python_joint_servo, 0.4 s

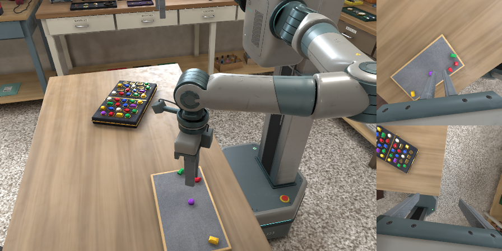R joints 121 52 -94 122 -63 97 -109, 459 -248 259, 0 0 -100, 0 -100 0, 128. L joints 109 80 -110 104 -87 87 -5, 498 555 67, 0 -1 -100, -47 -88 1, 21. Torso joints 663. Base. Camera 615 1064 629, -17 -78 -60, -98 21 0
right.servo_j([2.105, 0.900, -1.643, 2.132, -1.105, 1.686, -1.894])
right.gripper.move(0.128)
left.servo_j([1.901, 1.402, -1.926, 1.808, -1.519, 1.519, -0.095])
left.gripper.move(0.021)
torso.move(0.663)
base.move(0.000, 0.000, 0.000)

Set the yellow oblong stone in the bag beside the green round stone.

left.servo_j([1.857, 1.477, -1.885, 1.510, -1.539, 1.537, -0.485])
